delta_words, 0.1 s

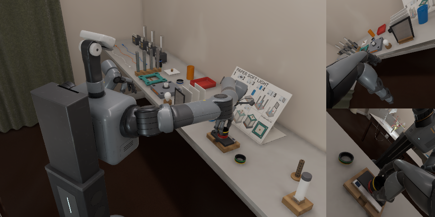R 311 818 1168, -1 100 1, -76 0 -65, 44, tips 17 16 123, 26 76 125, 6 77 125, -14 43 56. L -204 732 1389, 0 100 0, -55 0 -84, 96, tips 17 13 122, 29 -106 123, 6 -107 125, -18 -107 121. Base. Camera 902, 0 51 86, 100 0 0

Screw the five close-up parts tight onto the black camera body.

R down 3 cw 4 close 15t502521496i499488498m500489497r500500500 L right 0 B500500500
